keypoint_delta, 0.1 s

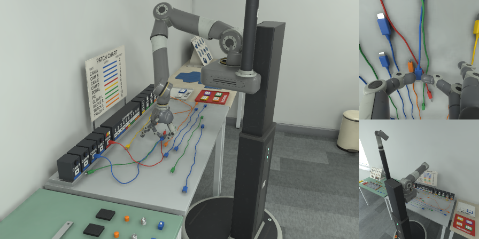R -81 777 1564, -2 99 13, -90 -8 43, 10, tips 0 -19 158, 30 101 173, 0 14 161, -30 105 172. Base. Camera 820, 0 40 92, 100 -1 0

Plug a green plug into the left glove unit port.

R501516498495499504514501496t500506497i500494503m500491496r500494503 B500500500
